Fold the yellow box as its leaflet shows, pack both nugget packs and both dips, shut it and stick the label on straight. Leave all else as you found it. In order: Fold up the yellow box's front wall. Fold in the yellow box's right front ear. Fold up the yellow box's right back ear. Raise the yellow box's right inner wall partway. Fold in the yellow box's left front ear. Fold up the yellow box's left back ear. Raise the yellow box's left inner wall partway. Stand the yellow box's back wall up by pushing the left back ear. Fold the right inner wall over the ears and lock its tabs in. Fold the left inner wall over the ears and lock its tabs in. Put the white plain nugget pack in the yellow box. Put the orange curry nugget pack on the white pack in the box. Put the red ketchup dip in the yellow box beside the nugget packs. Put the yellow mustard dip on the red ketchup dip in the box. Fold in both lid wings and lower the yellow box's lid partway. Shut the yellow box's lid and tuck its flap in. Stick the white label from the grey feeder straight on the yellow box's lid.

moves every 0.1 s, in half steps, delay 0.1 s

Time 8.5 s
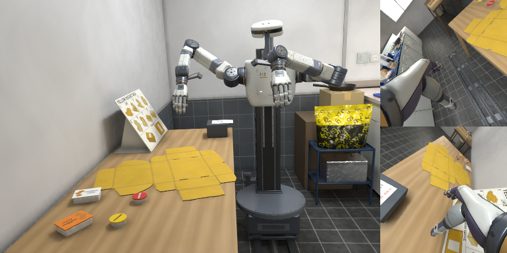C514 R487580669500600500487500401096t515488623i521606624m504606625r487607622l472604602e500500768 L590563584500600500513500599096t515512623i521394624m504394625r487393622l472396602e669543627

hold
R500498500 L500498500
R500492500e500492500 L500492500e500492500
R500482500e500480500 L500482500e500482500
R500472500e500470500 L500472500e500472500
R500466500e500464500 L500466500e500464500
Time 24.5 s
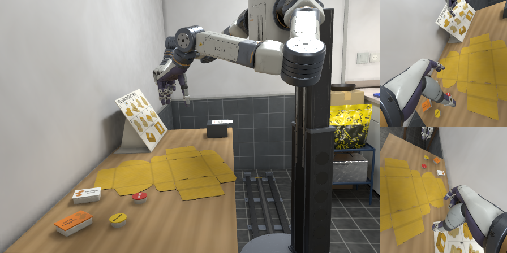C514 R474544596501600500442501419050t515500624i515587621m506544575r490540567l479539560e523507689 L486543507500600500569500427093t515507624i524399626m506398625r490460566l479461559e568512444

R563566466500508496500t500512486i501489489 L499558548500514500500
R563564466500508496500t500510484i501490495 L499558546500514500500
R563566468502508498500t501511489i501494499 L499558546500514500500
R563568468502508498500t501511495i501495500 L499560548500514500500
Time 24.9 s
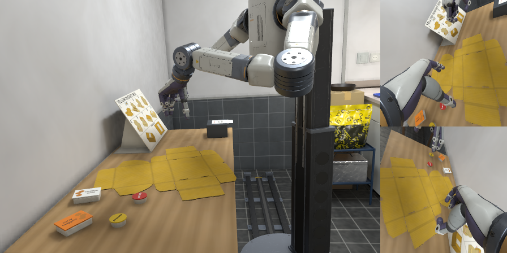C514 R487558590504600500437503423028t516515609i517572608m506544575r490540567l479539560e526515687 L486555517500600500561500421094t515508624i524399626m506399625r490460566l479461559e565519449

R563570468502508498500i500499500 L501562548500514500500
R565572465502508496500t500501499i501494498m500500499r500501498l500500499 L501564548500514502500
R563572466502508496500t500498500i500498500r500501499 L499562546500514502500
R563574466502508498500t500501500 L499564546500514500500
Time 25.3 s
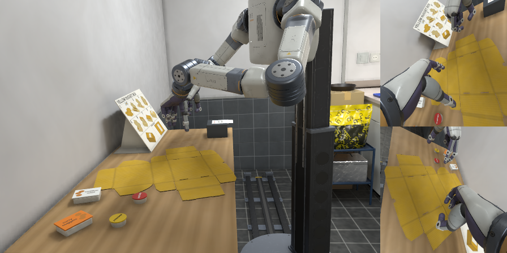C514 R500572583506600501433505426017t517523606i517567607m506544574r490540566l479539559e531526682 L486568527500600500553500415094t515508624i524399626m506399625r490460566l479461559e562526456

R563574468500508498500t501504500m500500501 L499566546500512500500
R563574468500510498500t500503499i500497499m500499500 L499568546500512500500
R563576468502510498500t501509497i502491496m500500497r500500498l500501498 L501568546500514500500
R565578467502508496500t500501500i500501500m500501500r500500501l500500501e543544464 L499568546500514502500
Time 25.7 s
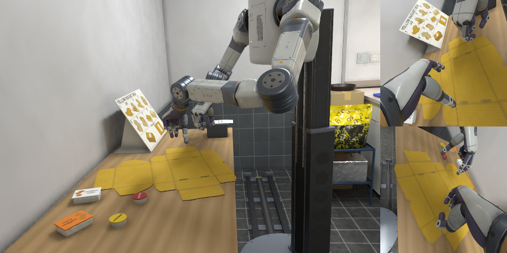C514 R514588576508600502428507431013t517526606i518565607m506543574r490541565l479539559e539537676 L485582536501600500544500410094t515508624i524399626m506399625r490460566l479461559e559532463

R563580466502508496500m500500501 L499570546500514502500
R557574468500508498500m500500502l500500501 L498568544500514500500
R538546480 L501542528
L501516512
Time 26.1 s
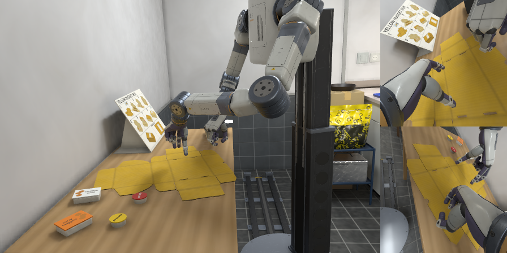C514 R526604569510599502424509435014t517527606i517567607m506543574r490541566l478539560e549546668 L485596546500600500535500406094t515508624i524399626m506399625r490460566l479461559e555538472

R500502500500500500500
R498500500
hold
hold
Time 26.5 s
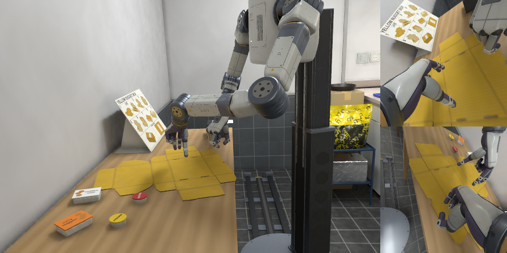C514 R527604569510599502424509435014t517526606i517568607m506543574r490541566l478539559e551547667 L485597546500600500535500406094t515508624i524399626m506399625r490460566l479461559e555538474

R500512500 L500522498
R502524500 L502546498
R502532500 L502560498
R502532498 L502558498
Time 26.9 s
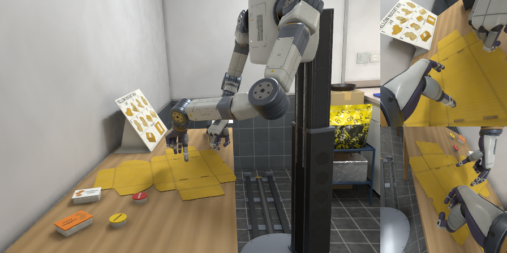C514 R527607569510599502424509435014t517526606i517568607m506543574r490541566l478539559e551548667 L485603546500600500535500406094t515508624i524399626m506399625r490460566l479461559e556540475

R502530498 L502552500
R502528500 L502544500
R500518500 L500536500
L500528500
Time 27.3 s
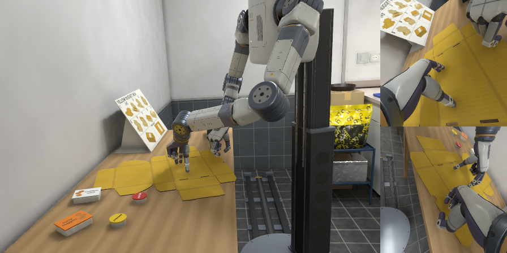C514 R527614569510599502424509435014t517526606i517568607m506543574r490541566l478539559e553549666 L485613546500600500535500406094t515508624i524399626m506399625r490460566l479461559e556542479

L500516500
hold
Lm500498501
Lt500499500
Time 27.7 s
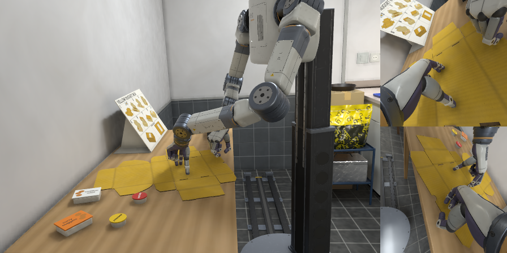C514 R527614569510599502424509435014t517526606i517568607m506543574r490541566l478539559e553549665 L485615546499600501535501406094t515508624i524399626m506400625r490460566l479461559e556543480

Lm500497501
hold
hold
R496500500 Lm500497501
hold
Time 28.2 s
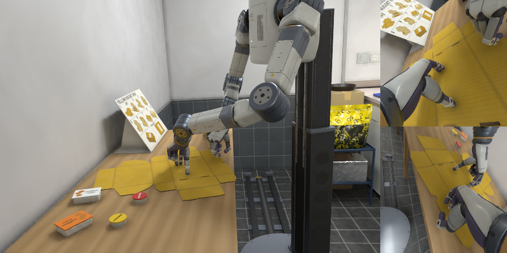C514 R527614569510599502424509435014t517526606i517568607m506543574r490541566l478539559e553549665 L485615546499600501535502406094t515508624i524399626m506400625r490460566l479461559e557543480

Lm500496501
hold
Lt500498500m500496501
hold
Ri503494502 Lm500496501
Ri503491495 Lt500499501
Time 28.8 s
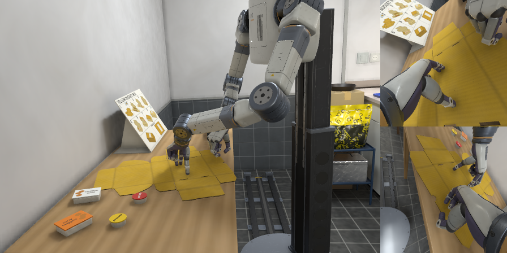C514 R527614569510599502424509435014t517526606i517568607m506543574r490541566l478539559e553549665 L485615546499600502535502406093t515507624i524399626m506400625r490460566l479461559e557543480

Ri503490495 Lm500495501
Ri502491494
Ri501492494
Ri500492493
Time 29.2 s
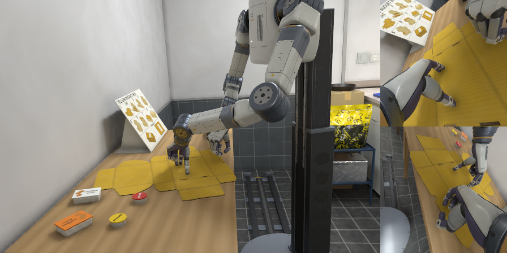C514 R527614569510599502424509435008t517526606i521556603m506544574r490541566l478539559e553549665 L485615546499600502535502406092t515507625i524399626m506400626r490460566l479461559e557543480

Ri499493493 Lm500494500
Ri499493492
Ri499494492 Lm499494500
Ri499495492
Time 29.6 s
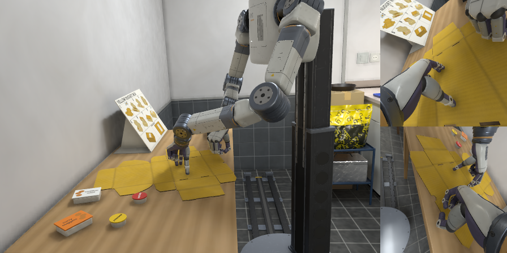C514 R527614569510599502424509435003t517526606i521546593m506544574r490541566l478539559e553549665 L485615546499600502535502406092t515507625i524399626m507400626r490460566l479461559e557543480

Ri500495492 Lt500501500m499494500
Ri500496492
Ri500496492 Lm500493500
R498502500i499497492
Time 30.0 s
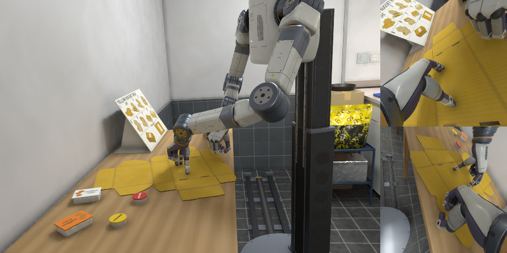C514 R527614569510599502424509435000t517526606i520539582m506544574r490541566l478539559e553549665 L485615546499600502535502406093t515507625i524399626m506400626r490460566l479461559e557543480

R498510500i499497493 L500518500
R496522500i500498495 L500524500
R494534499
R490538499e495504490 Lm499495500
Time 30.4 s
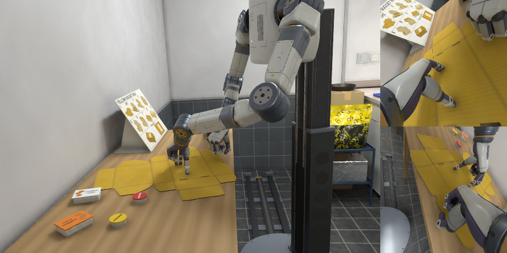C514 R527616569510599502424509435000t517526606i520536573m506544574r490541566l478539559e553549665 L485615546498600502535502406095t515508624i524399626m507398625r490460566l479461559e557543480

R486526497 Lt500499500
R482510498
R484504498 Lm499496501
R484502500500500502500 Lt500498500
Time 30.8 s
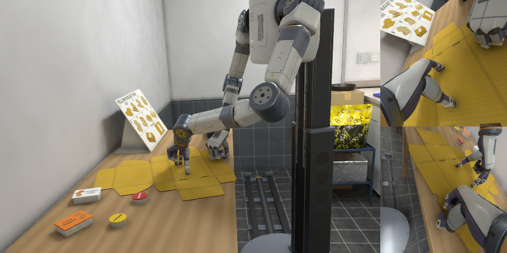C514 R525621568510599502424509435000t517526606i520535572m506544574r490541566l478539559e552550663 L485615546498600502535502406096t515509624i524399626m507398625r490460566l479461559e557543480

R486494499497500514500 Li499500500
R488486499495500529500
R490482499494500537500 Lt500497501
R492478499494500537500
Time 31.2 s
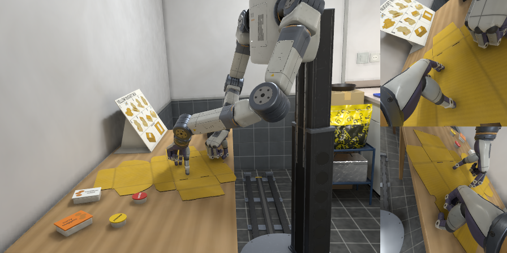C514 R523619568500600500424500435000t519524607i520535572m506544574r490541566l478539559e555550664 L485615546498600502535502406096t515509623i523399626m506398625r490460566l479461559e556543480

R490474499495500531500 Lm500497502
R488468497496502520500 Lt500496501m500498502
R480462498497508510500e502500504
R478464498496514500500 L504524498t501496501m500499501
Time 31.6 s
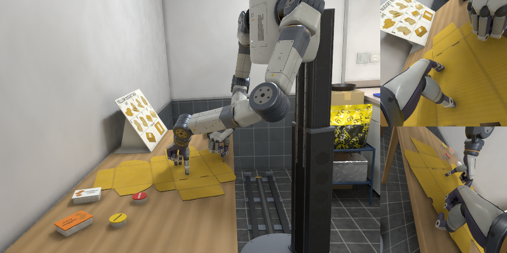C514 R522614568479598497426482436000t518525607i520535572m506544574r490541566l478539559e563551665 L485615546498600502535502406096t515508624i523399626m506397625r490460566l479461559e556543480

R472464499496518496500
R466462499496520496500 Lm500499501
R458464498498522496500 Lm500500501
R449468495497524494500
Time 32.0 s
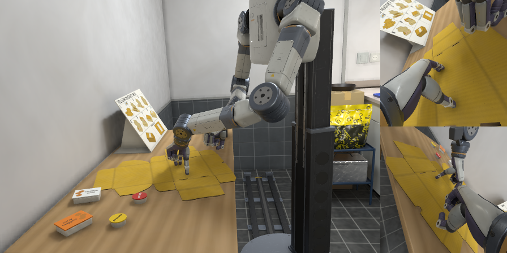C514 R517606568479598496418481445000t517526606i520535572m506544574r490541566l478539559e562551664 L485615546498600502535502406096t515509624i523399626m506397625r490460566l479461559e557543480

R441480494495524494500 Lt501495502
R433492497495524494500 Lm501500502
R427508517498518496500e473500489 Lm501501502
R423520538498512498500e467488511
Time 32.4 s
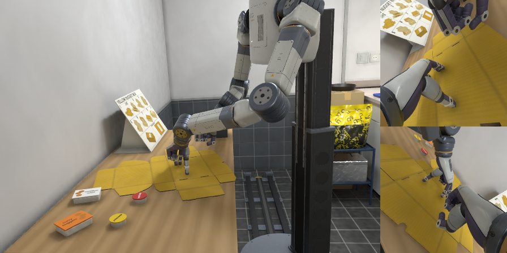C514 R506601567482598497410482461000t517526606i520535572m506544574r490541566l478539559e560554658 L485615546498600502535502406095t515508624i523399626m506397625r490460566l479461559e556543480

R422536546e468484519 Lt500496501m500501501
R428542541e471488515 Lt500493502i500502501m500503501r500500499
R452530525e481494508 Lt500488502i500505501m500506500r500500497l500500498
R485510510e494496505 Lt500485503i500506502m500507501
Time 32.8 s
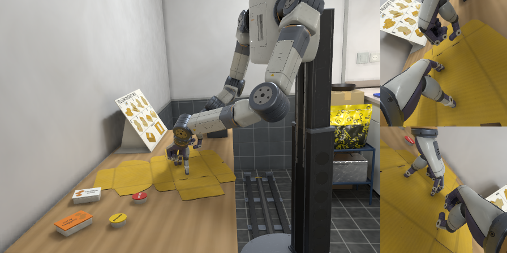C514 R491607574483598497408483466000t517526606i520535572m506544574r490541566l478539559e553551661 L485615546498600502535503407095t515508624i523399626m506398625r490460566l479461559e557543480

R516480502e507496509 Lt500486503r500500497l501500497
R535456505e516494521 Lt500489503i500503501m500506502r500500497
R543438506e516492524 Lt500490502m500506501r500500497l501499497
R537434506 Lt500488502r500500497
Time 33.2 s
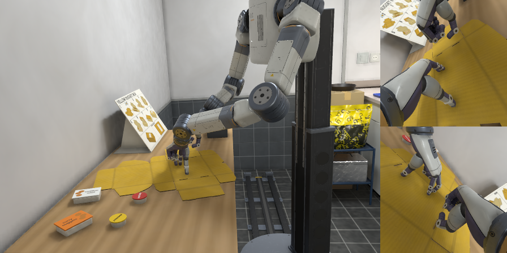C514 R492604576483598497408483466000t517526606i520535572m506544574r490541566l478539559e554550663 L485615546498600502535502407092t515507625i523401627m506398624r491460562l480461556e556543481

R522454504 Lt501486502i500504500m500508501r500500497l500500498
Lm500507502l500500498
Lt500488502i500503500r499499498
Lt500491502i500501500m500505501l500499499
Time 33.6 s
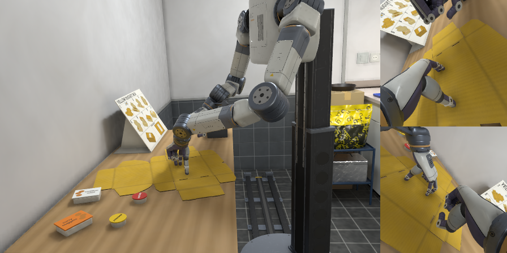C514 R498594577483598497408483466000t517526606i520535572m506544574r490541566l478539559e556549667 L485615546499600501535501406092t515507624i523402626m506398624r491460559l479461553e556543481

Lt500494501r499498499
Lt500496501i500499500m501504501r500498500l500499500
Lt500497501m501503501r500499502l500500501
R494504499 Lt500498501i500498500r500500503l500500502
Lm500502501r500501503l500501503
R496502498 Lt500499500r500501503l501501503
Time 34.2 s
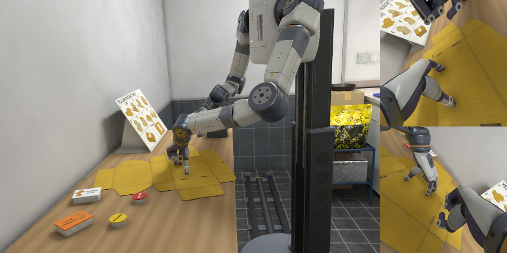C514 R498595577483598497408483466000t517526606i520535572m506544574r490541566l478539559e556549666 L485615546499600501535502406092t515507625i523402626m506398624r490459559l478460553e556543481

Lt500497500
hold
hold
R521514490503490492500 Lt500498501r500500501
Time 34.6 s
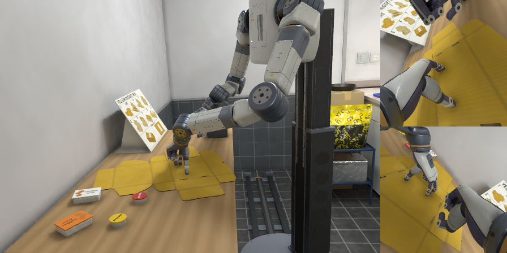C514 R498595577483598497408483466000t517526606i520535572m506544574r490541566l478539559e556549666 L485615546499600501535501406093t515507624i523402626m506398624r490459562l479461556e556543481

R546528481505480485500 Li501498499l500500501
R558534478504476481500 Lr500500501
R560536480504476480500 Lt500499500r500500501l500500501
R560534480504476480500 Lm501501501r500500501l500500501
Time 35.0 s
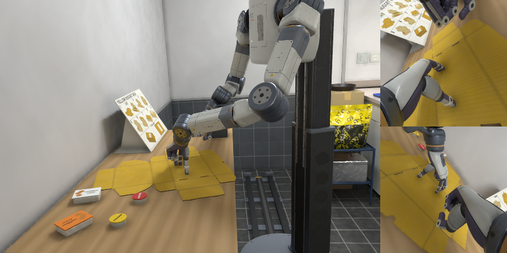C514 R506599574491600498411491455000t517526606i520535572m506544574r490541566l478539559e556549667 L485615546499600501535502406093t515507625i523401626m506398624r490459563l479461557e556543481

R560534478504474480500e488498499 Lr500500501
R560534478504476481500e485500495
R556538480504478481500 Lr500500501
R541552488503486488500
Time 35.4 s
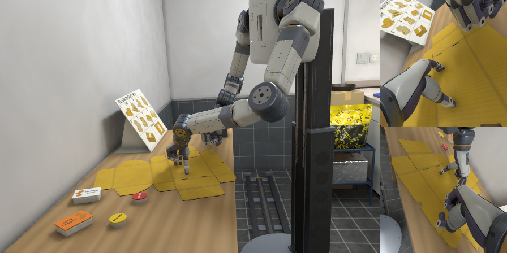C514 R520606570505600501420504440000t517526606i520535572m506544574r490541566l478539559e554549666 L485615547499600501535501407094t515508624i524400626m506398624r490459564l478461558e556543481

R520564496
R504562500 Ll500500501
R496550500
R486528497
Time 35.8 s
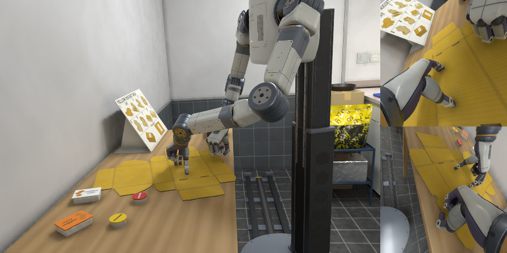C514 R526618569510599503424509435000t517526606i520535572m506544574r490541566l478539559e556550664 L485615546499600501535501407094t515508624i524400625m506398624r490459565l478461558e556543481

R482510498
R480504498
R482504498
hold
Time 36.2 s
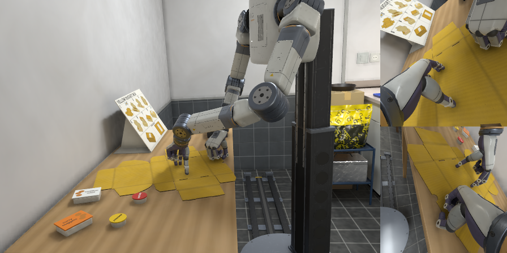C514 R524621568510599502424509435000t517526606i520535572m506544574r490541566l478539559e555551662 L485615546499600501536501407094t515508624i524400625m506398624r490459565l478461559e556543481

R488506499500500500500
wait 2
R488504499
R484504500
hold
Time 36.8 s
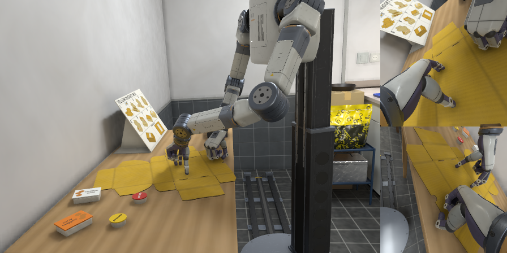C514 R523621568510599502424509435000t518525606i520535572m506544574r490541566l478539559e554551662 L485615546498600501536501407094t514508624i524400625m506398624r490459565l478461559e556543481

hold
hold
R486498499498500516500
R486490499495500531500
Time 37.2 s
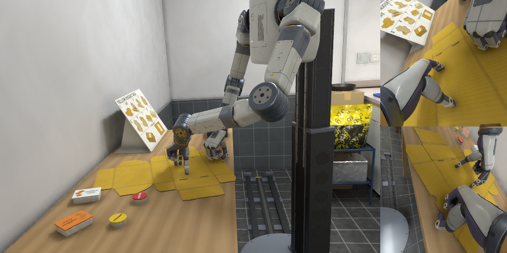C514 R523620568510600502424509435001t519524607i520535572m506544574r490541566l478539559e554551662 L485615546498600501536501407094t514508624i524400625m506398624r490459565l478461559e556543481

R488484499494500539500
R488480499492500539500e545500510
R488472499493500531500
R486470497496500522500
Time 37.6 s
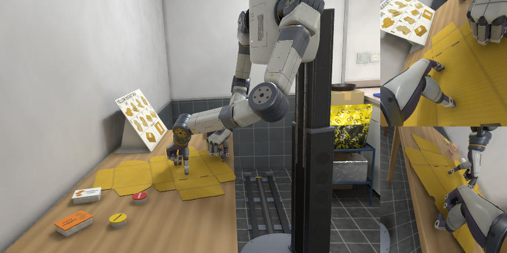C514 R522617568485599497425487435001t520523608i520535572m506544574r490541566l478539559e563551664 L484615546498600501536501407094t514508624i524400625m506398624r490459565l478461559e556543481

R484478498
hold
hold
hold
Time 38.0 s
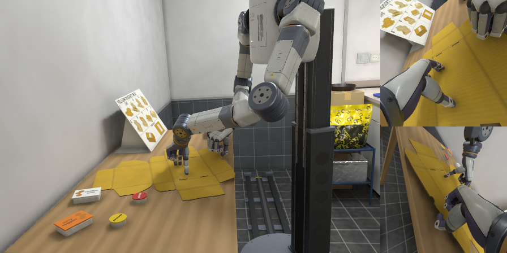C514 R521614568479598496426481435002t520523609i520535572m506544574r490541566l478539559e566551665 L484615546498600501536501407094t514508624i524400625m505398624r490459565l478461559e556543481

R478482498498506500500
R468466497498512498500
R461456496496518498500
R455454494496522498500
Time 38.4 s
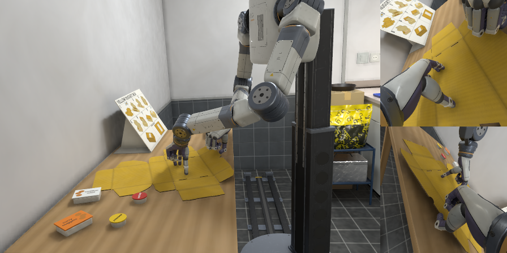C514 R519610568479598496423481439002t520522609i520535572m506544574r490541566l478539559e566551665 L484615546498600501536501407094t513508624i524400625m505398624r490459565l478461559e556543481

R447460493496524496500
R437466492496524496500
R431478493496526496500e475512468
R423490498498526496500
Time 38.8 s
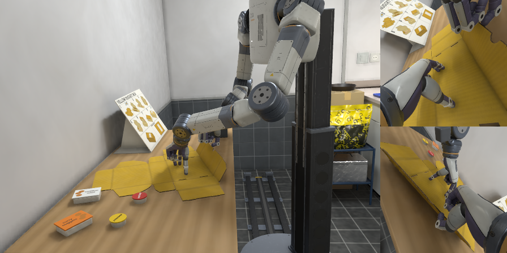C514 R511603567481598496413482453000t518524607i520535572m506544574r490541566l478539559e565553661 L484615546498600501536501407094t513508624i524399625m505398624r490459565l478461559e556543481

R417506516498520496500
R417518536498512498500
R418534548
R424540542
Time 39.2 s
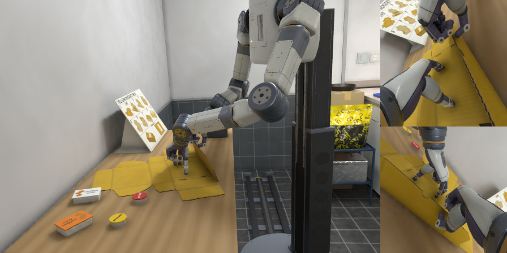C514 R495604571483599497408483464000t519525606i520535572m506544574r490541566l478539559e559554658 L484615546498600501536501407094t513507624i524399625m505397624r490459565l478461559e556543481

R446530527
R477510512
R507484509
R525462510
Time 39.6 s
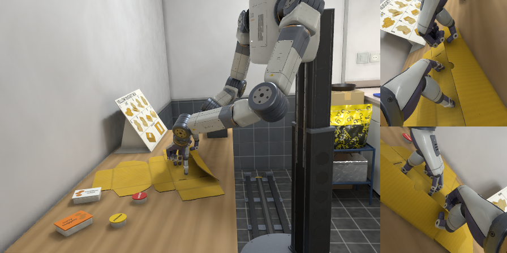C514 R489608575483599496408483465000t519526606i520535572m506544574r490541566l478539559e555552659 L484615546498600501536501407094t513507624i524399625m505397624r490459565l478461559e556543481

R535440511e513490529
R537428508e509488527
R525450506
R508480501
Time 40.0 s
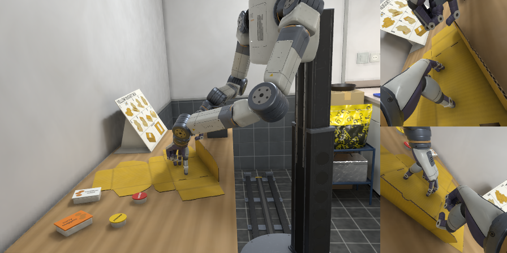C514 R496596577483598496408482465000t517526606i520535572m506544574r490541566l478539559e558551664 L484615546498600501536501407094t513508624i524399625m505398624r490459565l478461559e556543481

hold
R496500498
hold
hold
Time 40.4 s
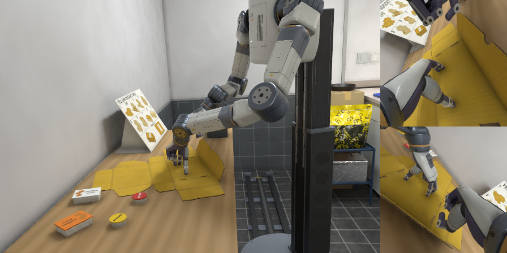C514 R496595577483598497408483465000t517526606i520535572m506544574r490541566l478539559e558550665 L484615546498600501536501407094t513508624i524399625m505398624r490459565l478461559e556543481

hold
R500500500
hold
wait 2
R503504510498486502500
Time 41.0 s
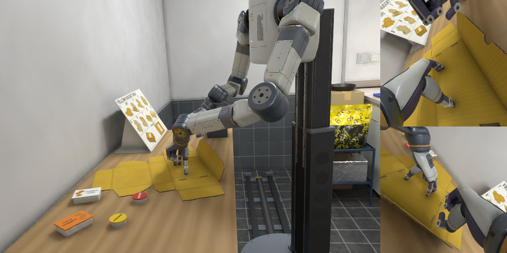C514 R497595577483598497408483465000t517526606i520535572m506544574r490541566l478539559e558550665 L484615546498600501536501407094t513508624i524399625m505398624r490459565l478461559e556543481

R510506523496474502500
R515508531494468503500
R517506530494466505500
R517506528494466505500
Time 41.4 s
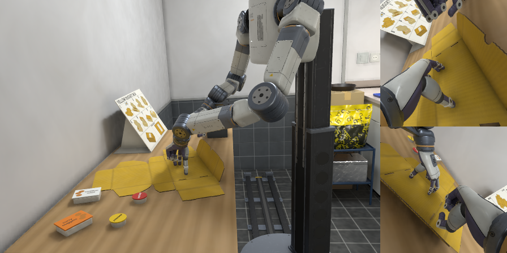C514 R499596580482598492414480452000t517526606i520535572m506544574r490541566l478539559e557545674 L484615546498600501536501407094t513508624i524399625m505398624r490459565l478461559e556543481

R517506528494468503500
R517508528494468503500
R517508530494466503500
R515506531494466505500
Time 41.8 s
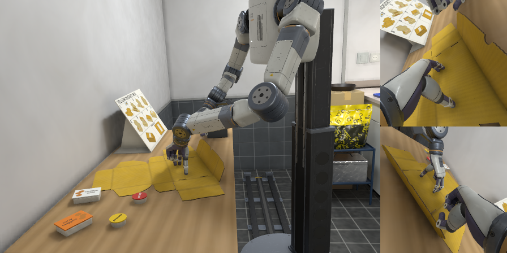C514 R503597586482597484429476434000t517526606i520535572m506544574r490541566l478539559e555534686 L484615546498600501536501407094t513508624i524399625m505398624r490459565l478461559e556543481

R515506531494466505500
R517508530494468503500
R517512528494470503500
R506540518496480502500
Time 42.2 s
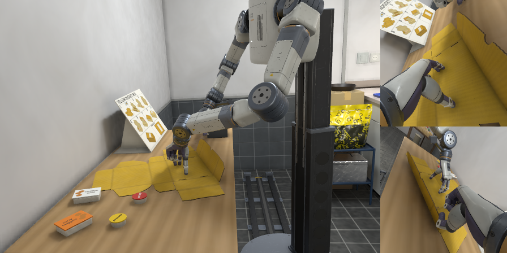C514 R507598592484596476447471420000t517526606i520535572m506544574r490541566l478539559e552524694 L484615546498600501536501407094t513508624i524399625m505398624r490459565l478461559e556543481

R492564503498490500500
R469548491500488498500
R446512485500480498500
R434494480500474500500
